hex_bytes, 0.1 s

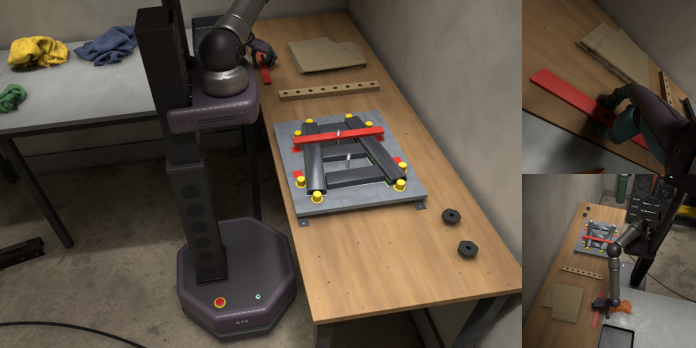R -42 949 1673, 0 100 0, 99 0 13, 44, tips 15 17 124, 24 76 126, 6 76 125, -10 40 66, -21 39 59. Base. Camera 1804, -4 70 72, 100 6 0

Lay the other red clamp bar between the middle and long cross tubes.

8008008008008008009037FF82E8008007D38008007D9800800800800800800800800800800
